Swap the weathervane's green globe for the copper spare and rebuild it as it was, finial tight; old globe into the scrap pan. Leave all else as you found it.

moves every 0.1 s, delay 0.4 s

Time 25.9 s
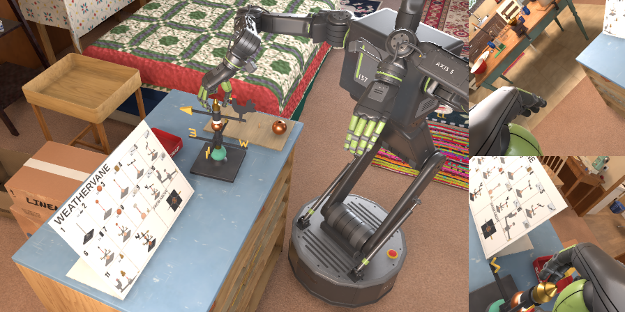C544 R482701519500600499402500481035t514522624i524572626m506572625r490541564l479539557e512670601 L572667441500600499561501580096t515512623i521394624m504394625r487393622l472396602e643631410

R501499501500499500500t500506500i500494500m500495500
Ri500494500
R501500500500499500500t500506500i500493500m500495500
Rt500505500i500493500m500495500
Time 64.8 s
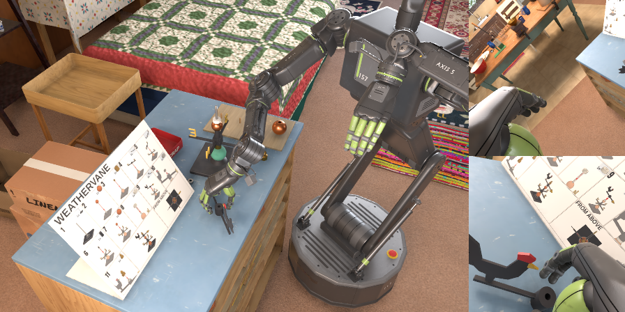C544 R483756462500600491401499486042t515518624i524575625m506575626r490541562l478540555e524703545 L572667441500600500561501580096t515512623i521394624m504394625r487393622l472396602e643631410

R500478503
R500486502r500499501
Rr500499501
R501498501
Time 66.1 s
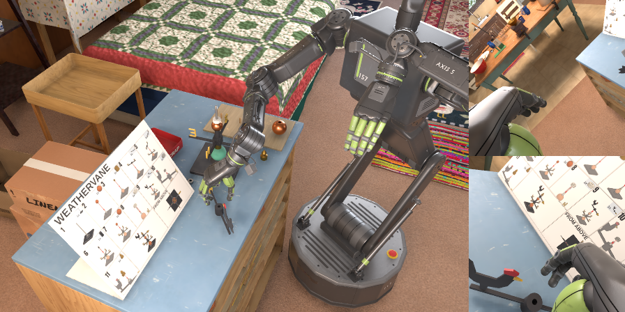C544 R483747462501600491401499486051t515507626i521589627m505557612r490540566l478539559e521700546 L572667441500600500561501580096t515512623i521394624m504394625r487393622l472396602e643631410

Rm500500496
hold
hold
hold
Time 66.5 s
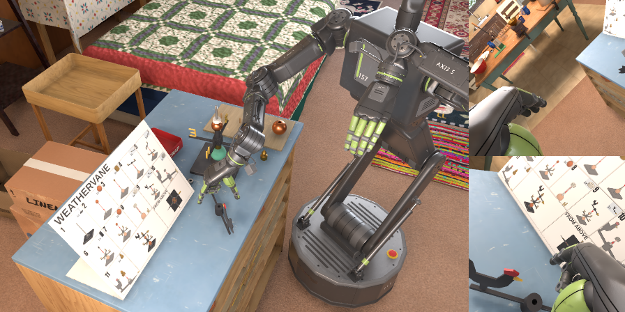C544 R483747462501600491401499486072t515488623i515606623m506543578r490540566l478539559e521700546 L572667441500600500561501580096t515512623i521394624m504394625r487393622l472396602e643631410

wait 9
R500492505t500507501i500487502
R499482509t500512501i500481502
R497471515t500514501
R496463520t500513500i500495500e487486516
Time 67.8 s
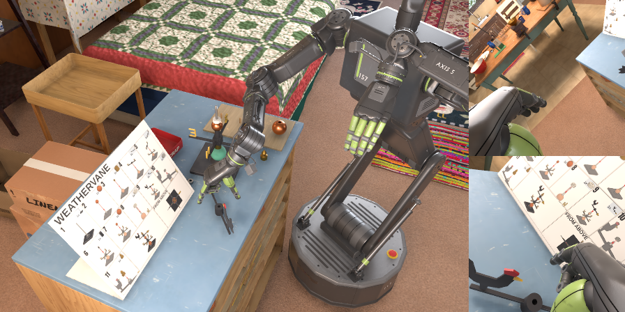C544 R483747462501600491401499486072t515488623i515606623m506543574r490540566l478539559e521700546 L572667441500600500561501580096t515512623i521394624m504394625r487393622l472396602e643631410

R496454524t500503500i500498500e485482519
R496449528t500509501i500490500m500500498r500500499l501500499e486482522
R496449534498498499500t500505500i500496500m500500499r500501500l501500500e486483530
R496453540495496499500t500514500i500489500m500500498r500501498l500500498e488486540
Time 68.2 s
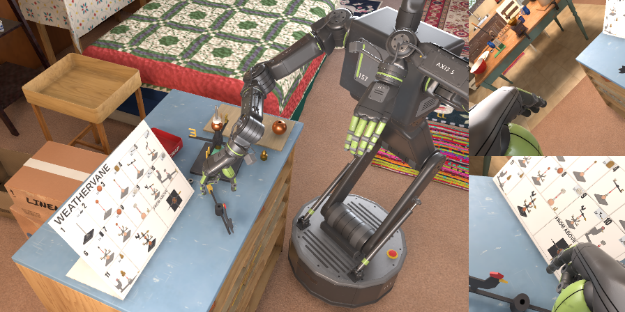C544 R482736468500600491401499486048t515502624i515588625m506543574r490540566l478539559e518697552 L572667441500600500561501580096t515512623i521394624m504394625r487393622l472396602e643631410

R497461548492493498500t500499500i500505500m500500501r500500501l500500501e492492555
R497469555489491497500t500497500e498496568
R497478560487489495500i500507500e506497578
R497482561486488495500e514493581
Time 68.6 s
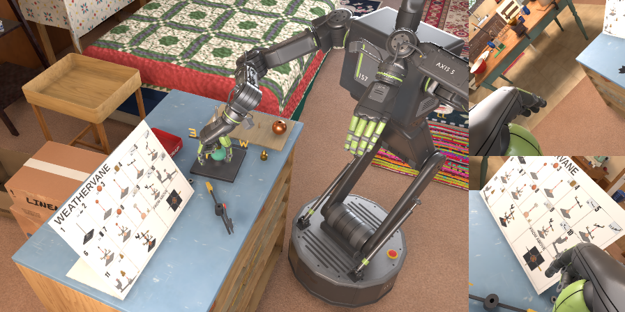C544 R480715481501599487401499484037t515510625i515582625m506543573r490541565l479539559e512690565 L572667441500600500561500580096t515512623i521394624m504394625r487393622l472396602e643631410

R498488557486488495500
R499495550488489495500
R499506538491492495500
R500516525493495497500
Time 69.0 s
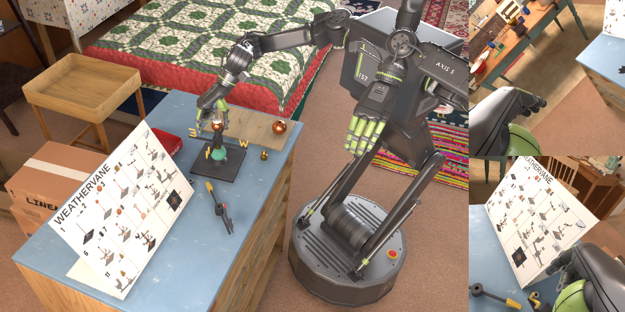C544 R480705504509595470405500469042t515508625i515586626m506543574r490540566l479539560e515688597 L572667441500600500561501580096t515512623i521394624m504394625r487393622l472396602e643631410

R500520513496497498500
R500517506
R501510502
hold
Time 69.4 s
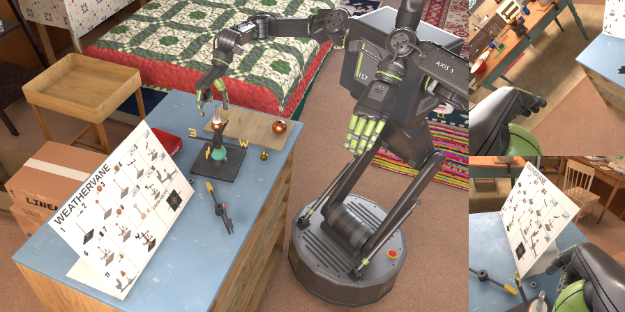C544 R480706520519589459409500458042t515508625i515586626m506543574r490540566l479539560e523684616 L572667442500600499561501580096t515512623i521394624m504394625r487393622l472396602e643631410

hold
hold
hold
hold
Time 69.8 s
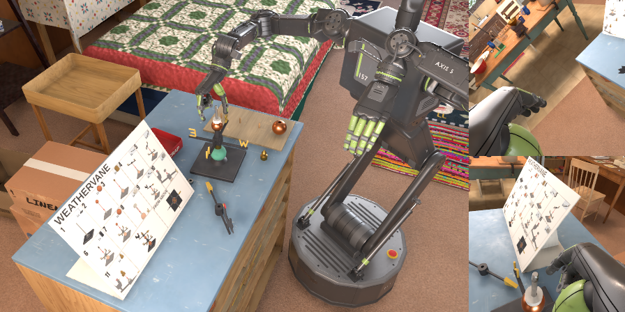C544 R480712522521588457410500456042t515508625i515586626m506543574r490540566l479539560e527683621 L572667441500600499561501580096t515512623i521394624m504394625r487393622l472396602e643631410

R501499499
hold
R502499499
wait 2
R502503499t500505500i500496500
R503509497
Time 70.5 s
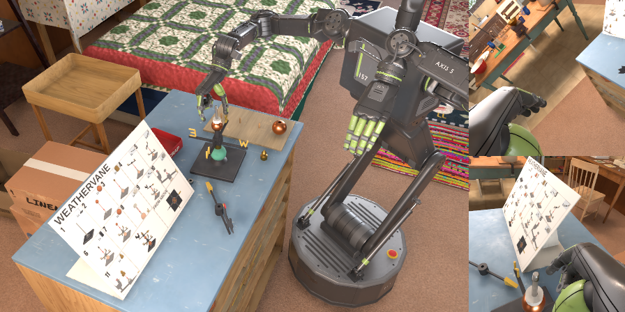C544 R480712522521588458410500456042t515508625i515586626m506543574r490540566l479539560e527683621 L572667441500600499561501580096t515512623i521394624m504394625r487393622l472396602e643631410

R504513496t500505500i500496500
R504513495t500504500i500495500
R503512496
R503510497t500503500i500495500
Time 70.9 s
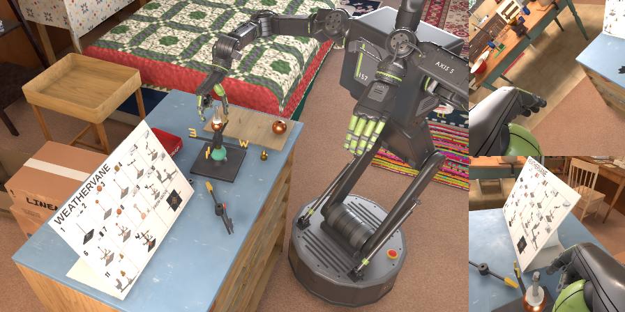C544 R481714522521588458410500456039t515509625i515585626m506543574r490540566l479539560e527684621 L572667441500600499561501580096t515512623i521394624m504394625r487393622l472396602e643631410

R502505498t500503500i500495500
R502501499t500503500i500495500
Rt500504500i500495500
Rt500504500i500494500
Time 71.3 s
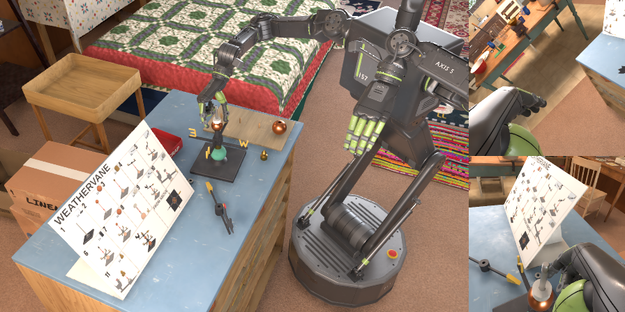C544 R482719520521588458410500456032t515514625i515579626m506543574r490540566l479539560e527686620 L572667441500600499561501580096t515512623i521394624m504394625r487393622l472396602e643631410

Rt500504500i500494500
Rt500505500i500494500
Rt500505500i500494500
Rt500501499i500497499
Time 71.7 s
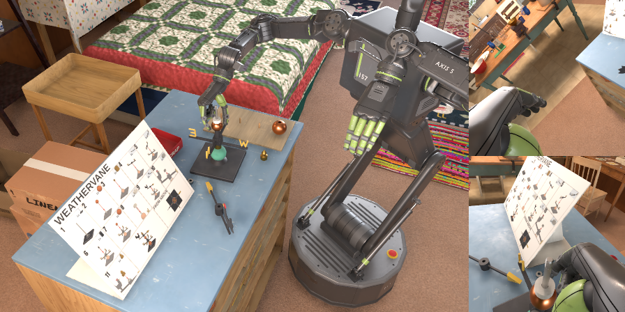C544 R482721519521588458410500456026t515518625i515574626m506543574r490540566l479539560e527687620 L572667441500600499561501580096t515512623i521394624m504394625r487393622l472396602e643631410

Rt501507499i501491498m500500499r500500498l500500499
Rt501514497i502485496m500500497r500500497l500500497
Rt501518496i502482495l501500497
Rm500500497r500500497
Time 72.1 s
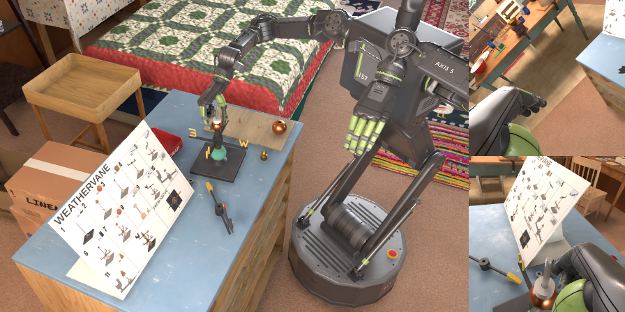C544 R482721519521588458410500456020t515521625i515569626m506543574r490540566l479539560e527687620 L572667441500600499561501580096t515512623i521394624m504394625r487393622l472396602e643631410

R501497500t501519496i502482495m500500497r500500497l501501497
R501489500t501518496m500500497
R501479500m500500497r500500497
R502470500m500500497r500500497l500500498
